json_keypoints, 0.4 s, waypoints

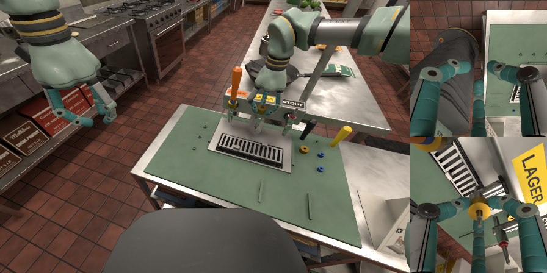R 569 -199 1014, 0 0 -100, 19 -98 0, 31, tips 0 -23 146, 21 12 147, -20 12 146. L 375 230 1146, 0 0 -100, 98 17 0, 28, tips 0 22 147, 19 -11 146, -19 -11 146. Base. Head 0 48. Camera 105 1 1382, 67 0 -75, 0 -100 0
{"right": {"points": [569.2, -199.3, 1133.8, 564.3, -173.9, 1013.9, 574.0, -223.8, 1013.7], "thumb": [0.0, -22.6, 146.5], "index": [20.9, 11.8, 146.7], "middle": [-20.4, 12.0, 146.5]}, "left": {"points": [375.7, 229.4, 1266.3, 398.7, 233.9, 1146.2, 351.9, 225.7, 1146.3], "thumb": [0.0, 22.0, 146.7], "index": [18.9, -10.8, 146.3], "middle": [-18.8, -10.8, 146.5]}, "base": [0.0, 0.0, 0.000], "head": [0.001, 0.836]}

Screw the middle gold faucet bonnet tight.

{"right": {"points": [568.7, -199.1, 1133.3, 580.9, -186.8, 1013.4, 557.3, -211.1, 1013.3], "thumb": [0.0, -15.8, 143.4], "index": [10.6, 6.3, 141.8], "middle": [-9.9, 5.8, 141.8]}, "left": {"points": [375.7, 229.8, 1266.1, 398.9, 234.2, 1146.1, 352.3, 226.1, 1146.1], "thumb": [0.0, 22.0, 146.6], "index": [18.2, -10.4, 146.3], "middle": [-18.8, -10.9, 146.4]}, "base": [0.0, 0.0, 0.001]}
